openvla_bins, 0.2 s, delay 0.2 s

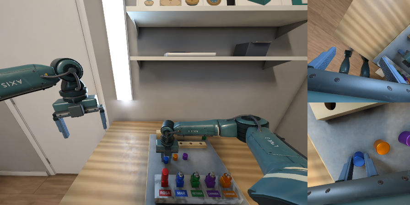R 68 312 566, 0 92 40, 100 0 -1, 27. L -246 98 375, 0 92 40, 91 -16 37, 110. Base. Camera 544, 0 -92 -40

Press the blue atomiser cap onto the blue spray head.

130 106 114 128 128 128 0 128 128 128 128 128 128 255 128 128 128
